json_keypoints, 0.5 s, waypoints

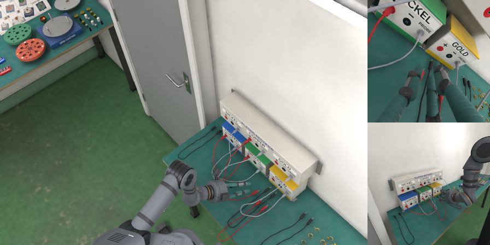R 199 -455 878, -23 -85 -48, -13 -46 88, 25. Base. Camera -430 100 2564, 53 -27 -80, -60 -79 -14
{"arm": {"points": [226.4, -353.8, 935.5, 201.7, -445.2, 858.5, 195.7, -465.7, 897.7]}, "base": [0.0, 0.0, 0.000]}

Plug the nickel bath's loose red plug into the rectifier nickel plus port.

{"arm": {"points": [218.1, -352.2, 898.6, 192.5, -443.4, 821.6, 186.4, -463.9, 860.9]}, "base": [-0.3, 0.0, 0.000]}
